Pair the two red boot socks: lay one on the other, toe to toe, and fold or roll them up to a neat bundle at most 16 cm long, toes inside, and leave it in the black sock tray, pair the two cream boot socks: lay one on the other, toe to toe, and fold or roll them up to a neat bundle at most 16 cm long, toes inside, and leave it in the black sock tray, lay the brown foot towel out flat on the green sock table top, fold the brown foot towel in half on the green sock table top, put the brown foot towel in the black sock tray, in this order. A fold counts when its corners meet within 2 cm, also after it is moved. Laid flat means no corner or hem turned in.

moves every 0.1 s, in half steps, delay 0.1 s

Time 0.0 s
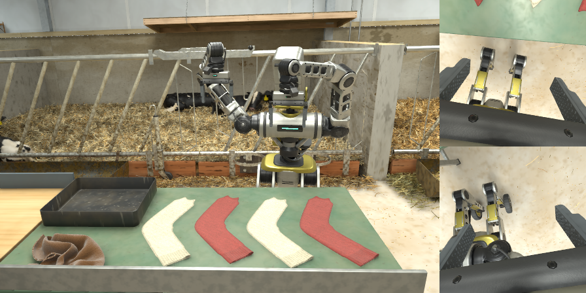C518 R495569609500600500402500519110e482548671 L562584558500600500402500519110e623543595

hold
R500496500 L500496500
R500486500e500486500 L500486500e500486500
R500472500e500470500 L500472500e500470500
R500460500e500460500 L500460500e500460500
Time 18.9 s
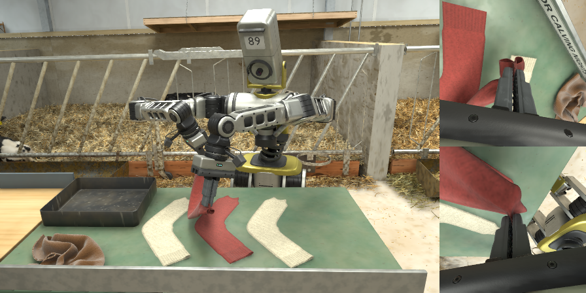C518 R487609530537591517458500591003e420568575 L489609452479595478418470451004e561556505

R504536501500498500500e500504500 L503536495
R512548502 L514550496503498495500
R525552504 L527552494507498493500
R537552507 L538554496509500491500
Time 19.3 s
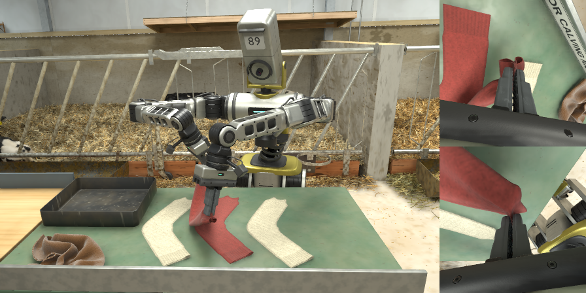C518 R489617531537591517457500590003e420569575 L491617452481596479418473450004e561559504

R546550507 L546552495510500488500
R546552509 L546554497508500489500
R542554508 L544554498507500491500
R540552508 L540554498507500493500
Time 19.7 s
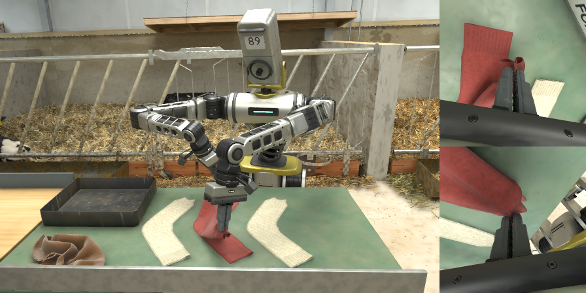C518 R498628532537591518457500590003e422574570 L501629451488598485416482449004e564565502

R537548507 L538552496509500493500
R529546508 L532546495507500495500
R523542507 L524542496505500495500
R517536506 L518536497
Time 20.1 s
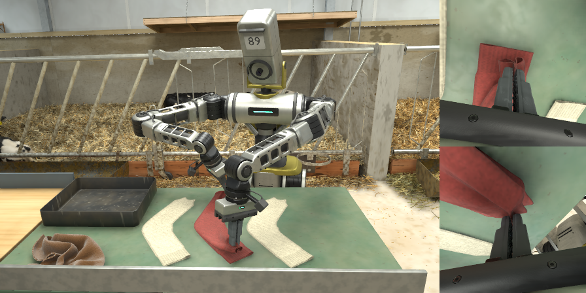C518 R505639534537591518457500590003e425579564 L508639450493599491415489448004e567570500

R510528502500500500519e505506491 L510528499500500498518
L506514497
R500500500500500500524 L502500500500500500529
L500494500
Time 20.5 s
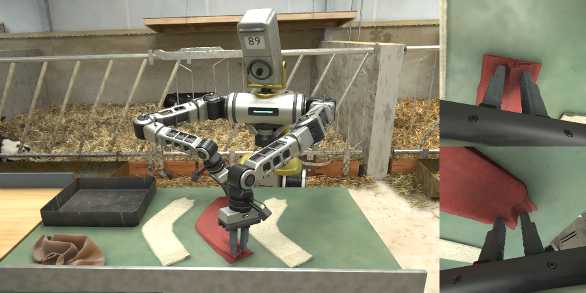C518 R507644534537591518457500590036e426581562 L510644450494599491415490448036e567574500

R500494500 L500490500
R500482500 L500476500
R500468500500502502505 L502458500500496500500
R500460500499510504500 L510448502502482500500
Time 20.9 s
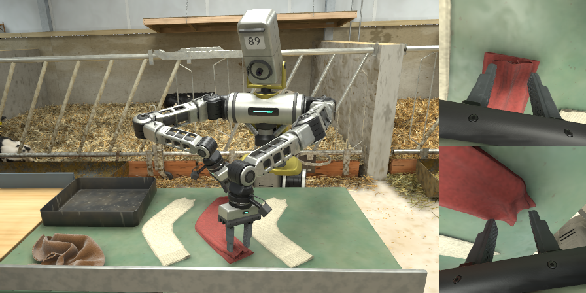C518 R507641535537591518457500590049e426581562 L510640450494599491415490448044e568572500

R500462500497518509507 L521448505502468502500
R498474500498524512500 L529462504504456501500e533456493
R498486498498528514506 L533478503504450501500e529464494
R498494498498528514500 L533488505504448499500e529476494
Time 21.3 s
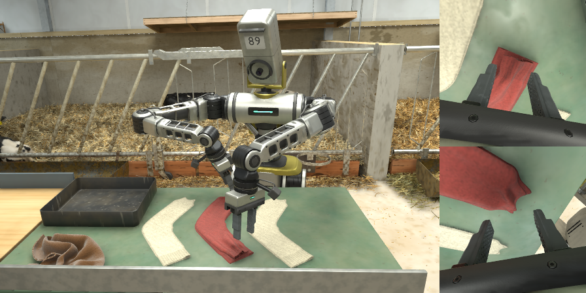C518 R507634535532594511471499596062e426576562 L515631450495600492431491428044e573563498

R500498500496528515507 L535492505504448499500
R500498500496528515500 L535492505504448501500
R498498500498530514507 L535492505504448501503
R498498500498530514500 L535492505504448499500
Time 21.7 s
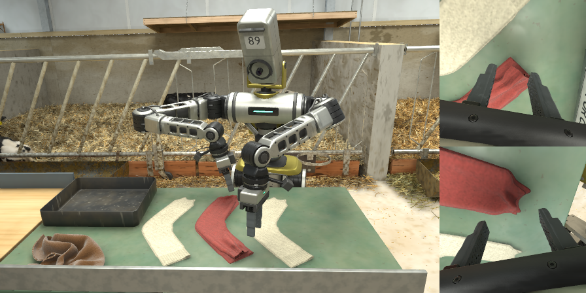C518 R507633534523597503492499600076e427574560 L522629452497600493464493407044e580559497

R498498498496530515506 L535492505504448499500
R498498498496528515500 L533492503504448501500
R498498500498528514507 L533494505504448501500
R498496500498530514500 L535492505504448499500
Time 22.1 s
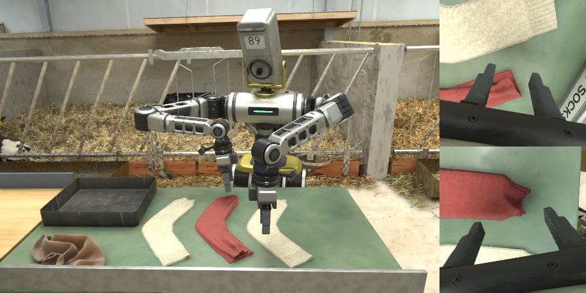C518 R506633534513599497513501599089e430572556 L530627452499600496502496400047e586555496

R500496500496530513506 L535492505504448499500
R500498500496528513500 L531492505504450501500e523480503
R498500498498524512500 L529492504504454501500
R498498498499520510500e521490479 L523494503504464499500
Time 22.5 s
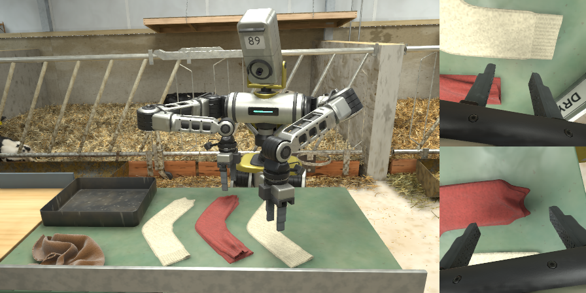C518 R506632534502600493534506594095e434571550 L537626454500600499539499408047e592552496

R500498500499514506500 L516498502502476500500
R500500500499506504500 L509500503500488500500
R500500500500502502503
R500500500500500500500
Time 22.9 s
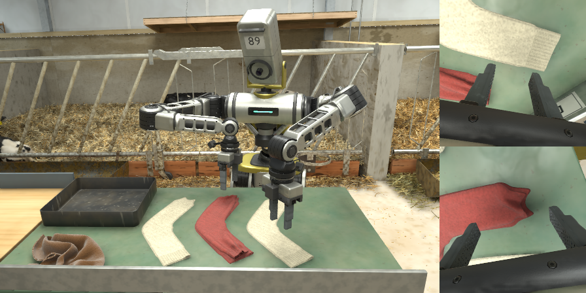C518 R506632534496600492542508591098e437569547 L540625454500600500553500415047e595550497

hold
hold
hold
R498518500500498500489
R498538500500498500476
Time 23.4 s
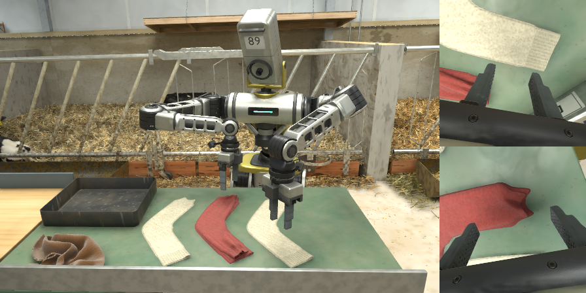C518 R506632534497600492541509591098e437569547 L540625454500600500553500415047e595550497

R498554498500498500500
R498560498500498500500
R498550500500498500500
R500534498500498500485
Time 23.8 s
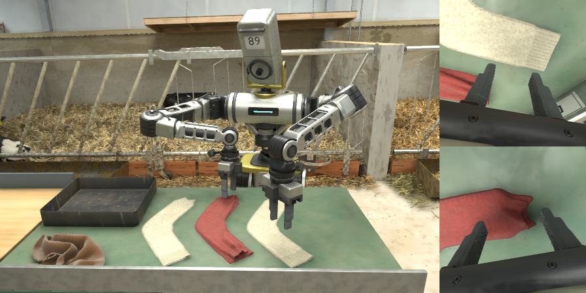C518 R505642534496600492540508591074e437576547 L540625454500600500553500415047e595550497

R497516492498500500500
R494506487496500501485
R493502481494500503500e500492498
R493502481492500503490e505490495
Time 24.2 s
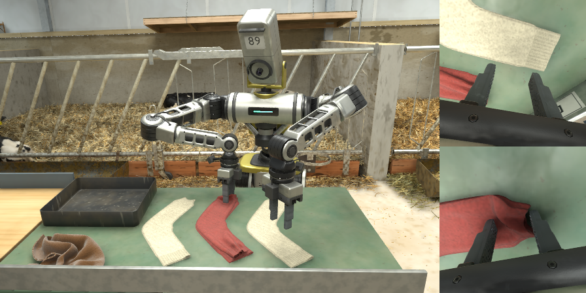C518 R505647533497600491539509592044e437578548 L540625454500600500553500415047e595550497

R491502479488500504490e504492497 L500500498
R491500483487500506490e500500498
R491502479487502506490e502504498
R493504481489500506490e503502495
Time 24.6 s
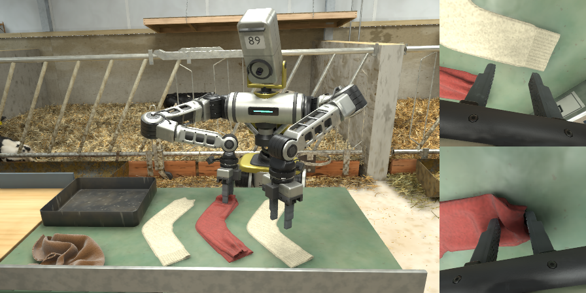C518 R503647530494599485539516591027e437577547 L540625454500600500553500415047e595550497

R493504481490500503490
R491506481494500503490
R495506491498500500492
R495506491496502501491
